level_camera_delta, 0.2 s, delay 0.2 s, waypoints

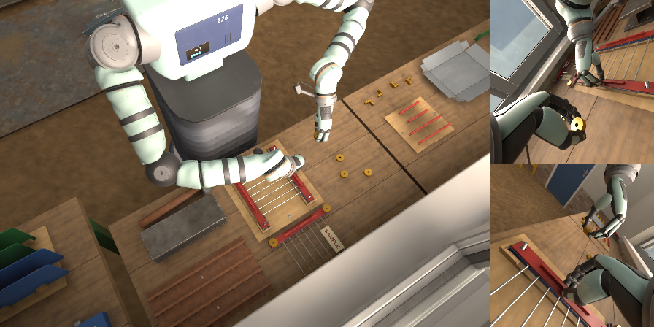R 150 969 433, 0 100 0, 85 0 52, 1, tips 12 33 104, 20 46 105, 6 46 105. L 234 913 536, 0 100 -1, -17 1 99, 17, tips 12 -24 104, 21 -53 105, 6 -53 105. Base. Camera 1001, 0 90 43, 100 0 0

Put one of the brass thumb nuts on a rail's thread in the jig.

R500502500499500499499t501518493i498491496m499492496 L410500490501496500486t503474490i497514495m499513494 B500500500
